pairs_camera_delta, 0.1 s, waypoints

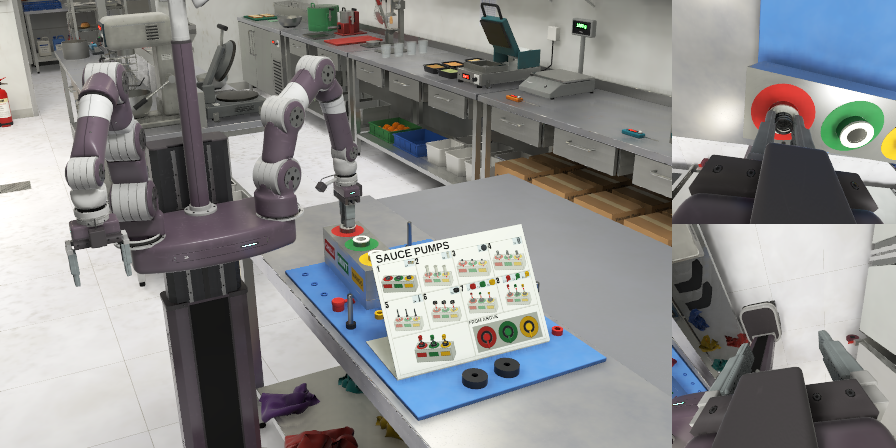R -493 105 1611, 4 93 37, -92 19 -36, 94. L 36 -8 2322, 5 92 38, 37 34 -87, 26. Base. Camera 1023, -4 -93 -37

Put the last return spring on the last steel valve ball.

R: position x=+0 y=+0 z=+0 | L: position x=+0 y=-1 z=+0 rotation rx=-0.2 ry=+0.3 rz=+0.2 grip=-9 | base forward=+0 left=+0 turn_left=+0.0
